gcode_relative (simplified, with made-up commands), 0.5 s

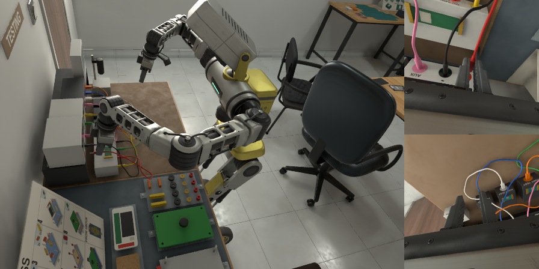R 350 -301 180, 25 -7 -97, 27 96 0, 27. L 564 92 140, 28 -1 -96, 2 100 0, 9. Base. Camera 523 797 902, -32 -65 -69, -94 30 15

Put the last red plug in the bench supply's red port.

T2 G91 G1 X11.9 Y-0.4 Z-6.1 A0.0 B0.0 C0.0 S0.0
